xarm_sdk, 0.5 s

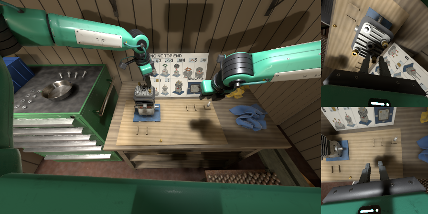R 508 -181 265, 41 7 -91, 16 -99 0, 23. L 620 88 246, 5 -11 -99, 92 40 0, 25. Base. Head 2 50. Camera 132 3 641, 63 3 -77, 4 -100 0
right.set_servo_cartesian([508.2, -181.0, 264.8, -179.9, -24.2, 8.9])
right.set_gripper_position(177)
left.set_servo_cartesian([620.2, 87.9, 245.8, 179.8, 6.7, 113.6])
left.set_gripper_position(192)
base.move(0.0, 0.0, 0.0)
head.move(2.4, 50.3)

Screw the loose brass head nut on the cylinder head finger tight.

right.set_servo_cartesian([508.0, -181.6, 264.7, -179.9, -24.2, 8.9])
left.set_servo_cartesian([622.0, 83.0, 245.1, 179.7, -0.2, 113.6])
base.move(0.0, -0.1, 0.0)
